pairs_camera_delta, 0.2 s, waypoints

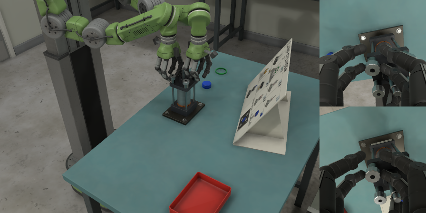R 41 -130 1398, 5 79 60, 76 -43 50, 20, tips 18 -18 146, 18 18 146, -18 20 146, -18 -20 146. L 153 -127 1383, 5 79 61, -76 43 -49, 19, tips 19 17 146, 18 -17 146, -18 -20 147, -18 20 147. Base. Camera 935, -5 -79 -61

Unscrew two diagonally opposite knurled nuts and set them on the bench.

R: position x=-2 y=+2 z=-3 rotation rx=-0.5 ry=-8.7 rz=-6.7 grip=-20 thumb thumb_x=+0 thumb_y=+18 thumb_z=-8 index index_x=+0 index_y=-26 index_z=-12 middle middle_x=+0 middle_y=-27 middle_z=-12 ring ring_x=+0 ring_y=+28 ring_z=-13 | L: position x=+2 y=-2 z=+2 rotation rx=-0.8 ry=-8.5 rz=-6.9 grip=-19 thumb thumb_x=+0 thumb_y=-17 thumb_z=-8 index index_x=+0 index_y=+25 index_z=-12 middle middle_x=+0 middle_y=+27 middle_z=-13 ring ring_x=+0 ring_y=-27 ring_z=-13 | base forward=+0 left=+0 turn_left=+0.0
